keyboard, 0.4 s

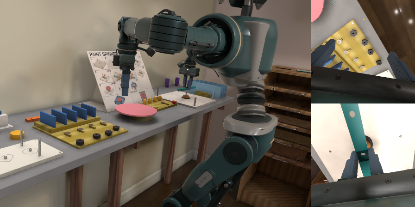R 219 310 1635, 0 100 -1, -82 0 57, 22. L -88 210 963, 0 100 0, 14 0 -99, 110. Base. Camera 389, 3 25 97, 99 -10 0

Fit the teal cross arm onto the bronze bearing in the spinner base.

R> f4 w1 x10
